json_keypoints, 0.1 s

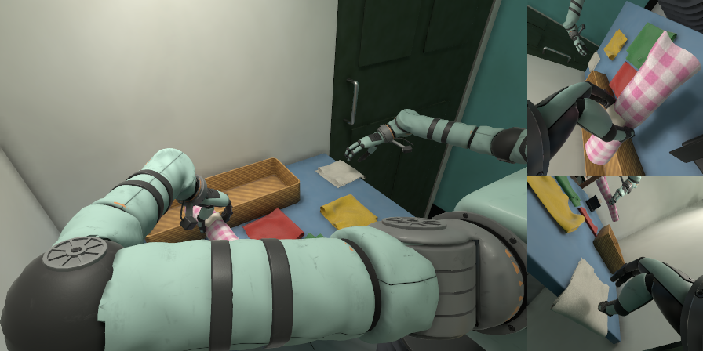R 637 -179 842, 34 37 -87, 7 91 41, 40, tips 12 13 105, 18 66 105, 3 66 105. L 468 375 932, 20 18 -96, -25 96 13, 39, tips 14 -9 104, 17 -60 106, 3 -61 106. Base. Camera -20 436 1370, 77 -31 -56, -42 -91 -8
{"right": {"points": [596.3, -223.1, 945.8, 634.6, -206.6, 829.3, 638.6, -151.7, 854.0], "thumb": [12.4, 12.9, 104.6], "index": [17.9, 65.9, 105.3], "middle": [3.3, 65.8, 105.1]}, "left": {"points": [444.0, 352.9, 1047.7, 460.3, 403.4, 936.1, 474.9, 346.5, 928.2], "thumb": [14.5, -8.9, 104.5], "index": [17.0, -60.3, 105.6], "middle": [3.4, -61.1, 105.7]}, "base": [0.0, 0.0, 0.000]}

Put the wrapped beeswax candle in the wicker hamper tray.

{"right": {"points": [596.1, -223.3, 945.9, 634.4, -206.8, 829.4, 638.5, -151.9, 854.1], "thumb": [12.4, 12.7, 104.6], "middle": [3.4, 65.3, 105.1]}, "left": {"points": [457.7, 352.7, 1053.6, 473.6, 398.1, 941.4, 488.3, 356.6, 935.5], "thumb": [14.8, -34.8, 99.4], "index": [17.2, -44.0, 101.2], "middle": [3.6, -52.0, 103.0]}, "base": [0.1, 0.0, 0.000]}
